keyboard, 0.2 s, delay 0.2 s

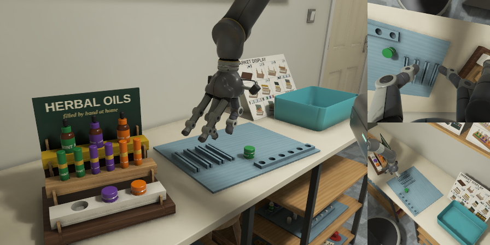R 115 323 827, -5 100 -3, -70 -6 -71, 46, tips 0 -36 176, 30 125 157, 0 34 178, -30 125 157. Base. Camera 475, 0 34 94, 100 0 0

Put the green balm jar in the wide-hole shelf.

> d34 f11 w31
